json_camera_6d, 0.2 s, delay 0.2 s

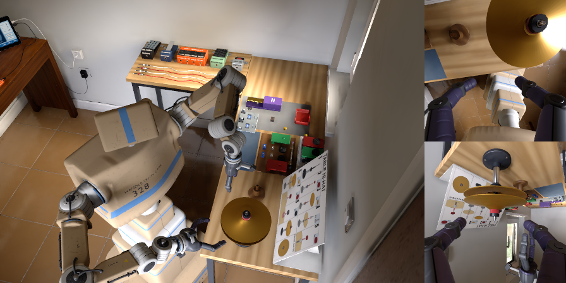R 7 332 1357, 75 -10 65, -55 -63 54, 90, tips 0 -53 146, 0 53 147. L 79 157 1447, 2 65 76, -33 72 -61, 60, tips 0 39 146, 0 -37 147. Base. Camera 1467, -2 -64 -76
{"right": {"position": [0.007, 0.332, 1.357], "rotation": [-0.357, 0.769, 0.530, -0.552, -0.631, 0.545], "gripper": 0.090, "thumb": [0.000, -0.053, 0.146], "index": [0.000, 0.053, 0.147]}, "left": {"position": [0.079, 0.157, 1.447], "rotation": [0.942, 0.244, -0.229, -0.334, 0.720, -0.609], "gripper": 0.060, "thumb": [0.000, 0.039, 0.146], "index": [0.000, -0.037, 0.147]}, "base": [0.000, 0.000, 0.000]}

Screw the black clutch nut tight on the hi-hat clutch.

{"done": true}
